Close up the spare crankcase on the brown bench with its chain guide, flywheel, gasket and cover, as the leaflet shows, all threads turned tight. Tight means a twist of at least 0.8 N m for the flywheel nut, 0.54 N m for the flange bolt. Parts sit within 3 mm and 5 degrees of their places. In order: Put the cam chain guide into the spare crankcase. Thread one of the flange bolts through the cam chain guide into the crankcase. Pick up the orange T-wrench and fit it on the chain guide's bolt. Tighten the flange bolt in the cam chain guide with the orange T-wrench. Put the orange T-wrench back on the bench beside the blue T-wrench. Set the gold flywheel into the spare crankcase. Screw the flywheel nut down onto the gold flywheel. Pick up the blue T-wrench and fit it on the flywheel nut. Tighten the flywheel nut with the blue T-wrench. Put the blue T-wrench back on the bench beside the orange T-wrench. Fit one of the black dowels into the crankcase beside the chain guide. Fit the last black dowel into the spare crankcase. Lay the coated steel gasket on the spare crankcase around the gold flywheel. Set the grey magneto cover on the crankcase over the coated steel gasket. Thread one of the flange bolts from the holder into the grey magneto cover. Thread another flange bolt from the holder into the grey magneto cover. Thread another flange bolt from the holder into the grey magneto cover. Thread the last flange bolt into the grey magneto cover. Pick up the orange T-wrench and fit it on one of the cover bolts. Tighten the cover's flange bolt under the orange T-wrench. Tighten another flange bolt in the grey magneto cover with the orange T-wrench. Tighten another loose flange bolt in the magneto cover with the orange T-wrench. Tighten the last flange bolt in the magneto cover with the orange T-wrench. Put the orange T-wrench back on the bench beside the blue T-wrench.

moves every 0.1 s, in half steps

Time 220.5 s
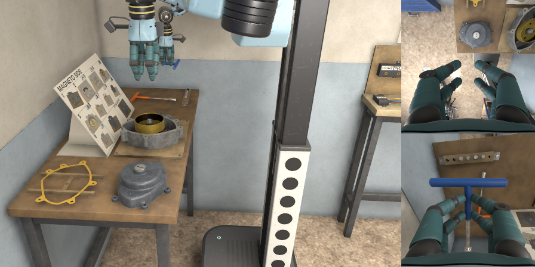C528 R462623662500600505488505401006t518489631i519511631m481511630r481488631e530535665 L465569465500600500507500600023t519519631i519480631m481480631r481520631e522522413

R552512436498496500500
R530512438493478506500
R509512439490454510500
R492512436487438517500
R480510435486430519500
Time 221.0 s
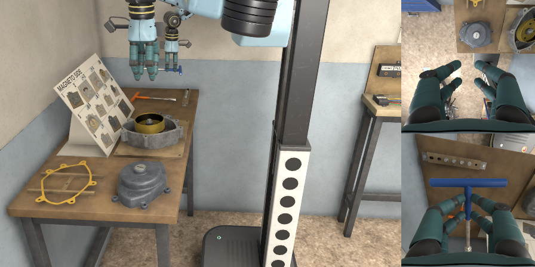C528 R466626650494600500508500400006t518489631i519511631m481511630r481488631e534534666 L465569465500600500507500600023t519519631i519480631m481480631r481520631e521522413

R473508432487430523500
R471506431489430525500
R472504428489430527500
R475502430492430528500
R475498430492432530500 L504500499
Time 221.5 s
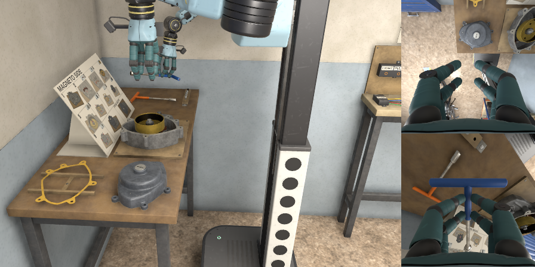C528 R459628635481597485557498418006t518489631i519511631m481511630r481488631e533536666 L465569465500600500507500600023t519519631i519480631m481480631r481520631e521522413

R474494428495432532500t501515493i499473484m499476486r499524487
R476492427495434536500
R478490427498434537500
R480488429498436539500
R480486427500436539500e487506497
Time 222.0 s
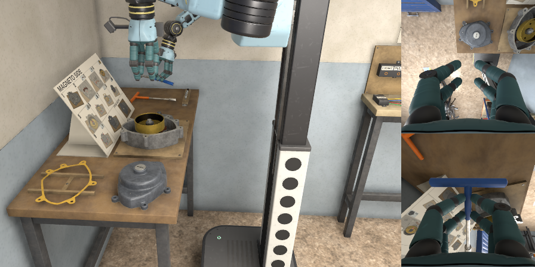C528 R454627620468590470588516454006t519489631i519511631m481511630r481488631e531538665 L465569465500600500507500600023t519519631i519480631m481480631r481520631e522523413

R482484428501438541500e485506495
R484482428503438542500
R487480429504440546500
R489478429506442548500
R489474431507444550500
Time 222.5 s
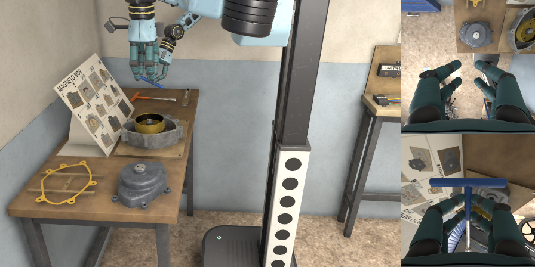C528 R449623603458578454588548501006t519489631i519511631m481511630r481488631e528540664 L465569465500600500507500600023t519519631i519480631m481480631r481520631e522522413

R491472430507446552500
R491470432507448552500
R494468434509448553500
R494468436510450555500
R496466435511454559500
